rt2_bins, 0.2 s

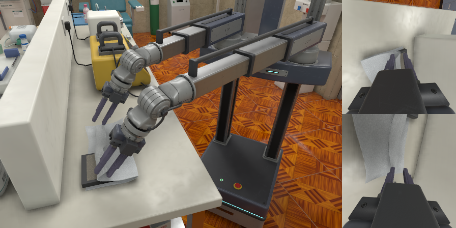R 755 -387 46, 39 -38 -84, 58 -60 54, 24. L 938 -207 53, 40 -43 -81, 56 -58 59, 24. Camera 1272 172 552, -73 -39 -55, -48 88 1

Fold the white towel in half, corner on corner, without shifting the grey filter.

0 135 121 133 122 122 128 178 134 122 135 119 120 128 179
